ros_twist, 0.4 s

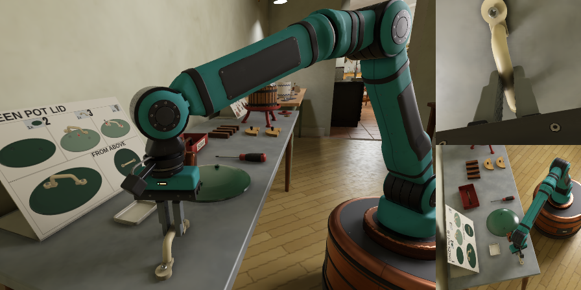R 908 130 43, 0 0 -100, 92 -40 0, 13. Camera 924 527 319, -27 -92 -28, -96 29 -5

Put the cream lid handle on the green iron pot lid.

twist: {linear: {x: -0.001, y: -0.001, z: 0.061}, angular: {x: 0.00, y: 0.00, z: 0.00}}
gripper: {position: 0.000}
